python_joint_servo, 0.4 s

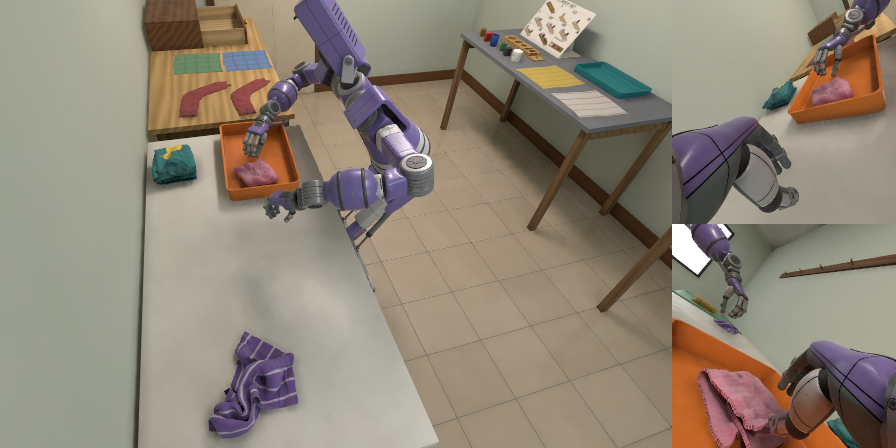R joints 57 67 -51 124 101 -9 -43, 457 -86 71, 35 53 -77, 42 65 64, 34, tips 15 22 125, 21 71 125, 4 71 125, -13 71 121. L joints 78 99 -57 114 129 -42 -53, 428 334 121, 11 -14 -98, -63 75 -18, 25, tips 14 -27 125, 21 -67 125, 4 -67 125, -13 -68 122. Torso joints 343. Base. Camera 569 1266 1034, -23 -66 -71, -96 28 5
right.servo_j([1.000, 1.162, -0.888, 2.164, 1.761, -0.164, -0.753])
right.gripper.move(0.034)
right.move_thumb(0.015, 0.022, 0.125)
right.move_index(0.021, 0.071, 0.125)
right.move_middle(0.004, 0.071, 0.125)
right.move_ring(-0.013, 0.071, 0.121)
left.servo_j([1.366, 1.730, -0.996, 1.997, 2.244, -0.728, -0.928])
left.gripper.move(0.025)
left.move_thumb(0.014, -0.027, 0.125)
left.move_index(0.021, -0.067, 0.125)
left.move_middle(0.004, -0.067, 0.125)
left.move_ring(-0.013, -0.068, 0.122)
torso.move(0.343)
base.move(0.000, 0.000, 0.000)

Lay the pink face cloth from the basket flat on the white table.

right.servo_j([1.054, 1.173, -0.976, 2.175, 1.587, -0.087, -0.571])
left.gripper.move(0.026)
left.move_thumb(0.015, -0.027, 0.125)
left.move_middle(0.004, -0.067, 0.126)
